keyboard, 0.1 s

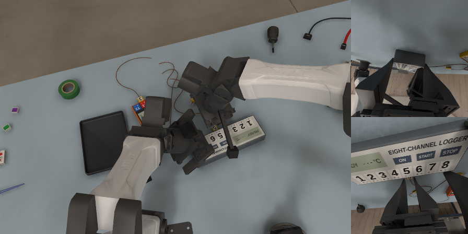R 41 789 422, -15 94 32, -91 0 -42, 21. L -15 788 344, 65 71 29, -40 0 92, 75. Camera 1670, -7 87 49, 100 8 0

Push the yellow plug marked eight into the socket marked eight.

R> d7 r9 w4 e1 L> a1 r7 w4 k1 q1 j1
